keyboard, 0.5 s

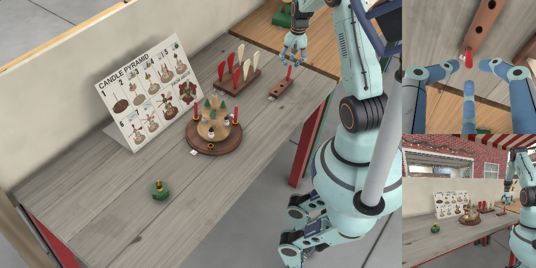R 378 1024 1344, 0 100 0, -73 0 68, 33, tips 0 -24 146, 21 12 146, -21 12 147. Base. Camera 1149, -1 74 67, 100 1 0

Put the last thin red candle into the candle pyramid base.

> f28 x19 thumb 0 8 0 index -6 -3 0 middle 6 -4 0
